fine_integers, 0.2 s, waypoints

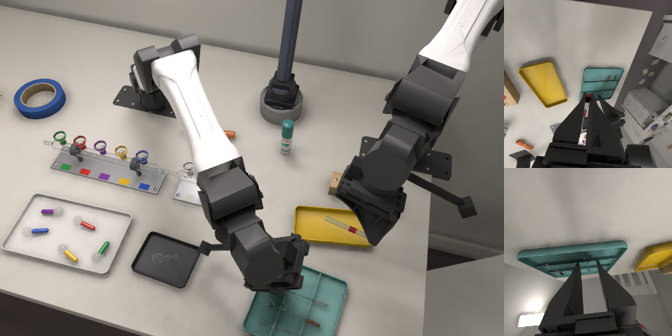R 432 98 25, -1 60 -80, -100 -3 -1, 28. L 353 238 134, 34 -20 -92, 92 -14 37, 9. Camera 715 130 776, -56 -16 -81, -27 96 0
43155,9844,2480,-18829,18113,6194,2842,35313,23771,13374,21128,17710,1842,855

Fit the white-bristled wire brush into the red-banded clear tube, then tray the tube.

43097,9790,1823,-18815,18126,6193,2842,35307,23772,13378,21128,17717,1836,654
